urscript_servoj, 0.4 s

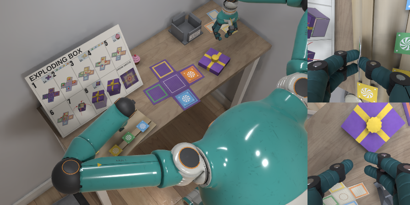R joints 139 82 -119 97 112 -74 -31, 523 -332 910, -1 -1 -100, 43 90 -1, 16, tips 0 -17 145, 12 16 146, -12 16 146. L joints 123 99 -102 141 -110 69 -96, 438 295 876, 39 8 -92, -90 -16 -39, 0, tips 0 7 145, 12 -7 146, -12 -7 146. Torso joints 388. Base. Camera -162 503 2021, 43 -29 -85, -56 -83 0
servoj([2.4244, 1.4337, -2.0713, 1.6956, 1.9601, -1.2932, -0.5359]) # right
rq_move(223) # right
set_thumb([0.000, -0.017, 0.145]) # right
set_index([0.012, 0.016, 0.146]) # right
set_middle([-0.012, 0.016, 0.146]) # right
servoj([2.1523, 1.7204, -1.7871, 2.4552, -1.9241, 1.1977, -1.6761]) # left
rq_move(255) # left
set_thumb([0.000, 0.007, 0.145]) # left
set_index([0.012, -0.007, 0.146]) # left
set_middle([-0.012, -0.007, 0.146]) # left
set_torso([0.388])
set_base([0.000, 0.000, 0.0000])

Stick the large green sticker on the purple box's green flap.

servoj([2.4222, 1.4340, -2.0717, 1.6955, 1.9606, -1.2913, -0.5371]) # right
rq_move(222) # right
set_thumb([0.000, -0.018, 0.146]) # right
set_index([0.012, 0.016, 0.147]) # right
set_middle([-0.012, 0.015, 0.147]) # right
servoj([2.1608, 1.3753, -1.7364, 2.3780, -1.9414, 1.2470, -1.4740]) # left
rq_move(254) # left
set_thumb([0.000, -0.002, 0.140]) # left
set_index([0.012, 0.000, 0.143]) # left
set_middle([-0.012, 0.000, 0.143]) # left
set_base([0.000, 0.000, 0.0002])
